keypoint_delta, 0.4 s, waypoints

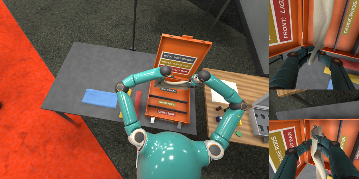R 477 921 547, 6 94 33, -14 34 -93, 0, tips 0 -10 147, 12 6 148, -12 7 147. L 238 922 578, 5 94 33, -14 34 -93, 0, tips 0 8 146, 12 -7 148, -12 -9 147. Base. Camera 1124, 4 89 46, 100 -5 0

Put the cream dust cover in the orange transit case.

R500500500t500534479i500474485m500476487 Lt500469481i500526485m500525486 B501493500
